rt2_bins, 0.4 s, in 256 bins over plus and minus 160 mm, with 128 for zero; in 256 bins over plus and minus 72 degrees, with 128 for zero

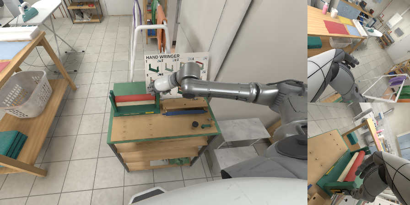R 602 -202 198, 46 -7 -89, 17 98 1, 36, tips 14 24 135, 24 77 135, 6 77 135, -11 77 132. L 591 238 644, 61 -69 -39, -58 -72 37, 104, tips 9 10 133, 25 -112 135, 6 -113 135, -11 -113 131. Base. Head -17 52. Camera 127 -22 754, 59 -18 -79, -29 -96 0

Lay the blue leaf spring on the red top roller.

0 128 128 128 128 128 128 144 126 117 129 126 141 130 127 114 116 128 116 120 128 128 128 128 128 128 0 128 128 128 128 128 128 128 128 128 128 128 128 128 128 128 128 128
